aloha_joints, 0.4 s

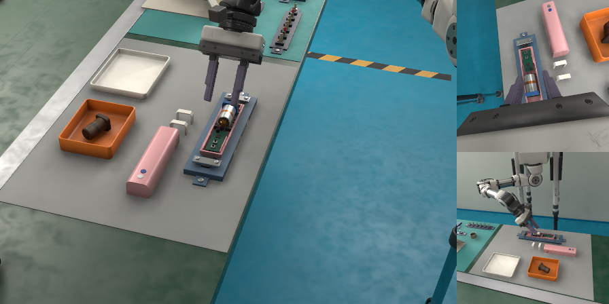R joints 67 89 -84 118 -65 63 -38, 677 81 71, 6 64 -77, 100 -9 1, 38. Torso joints 489. Base. Camera 493 1120 792, 12 -77 -63, -98 -18 3
[1.173, 1.549, -1.464, 2.068, -1.135, 1.099, -0.670, 0.35, 0.489, 0.000, 0.000, 0.000]

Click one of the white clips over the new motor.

[1.048, 1.541, -1.472, 1.839, -1.121, 1.155, -0.773, 0.41, 0.489, 0.000, 0.000, 0.000]
